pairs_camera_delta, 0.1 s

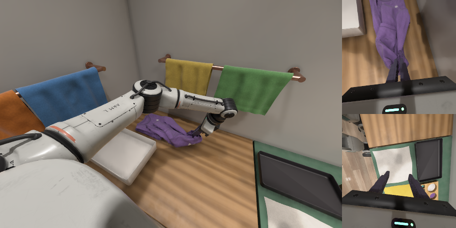R 453 264 216, 0 71 71, 70 -51 50, 69. L 137 107 647, -30 50 81, 51 -64 58, 7. Base. Head 35 38. Camera 1354, 0 -79 -62

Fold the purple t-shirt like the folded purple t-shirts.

R: position x=+0 y=+0 z=+0 rotation rx=+0.0 ry=+0.1 rz=+0.1 | L: position x=+9 y=+17 z=+7 rotation rx=-2.0 ry=-0.4 rz=-0.3 grip=-3 | base forward=+0 left=+0 turn_left=+0.0
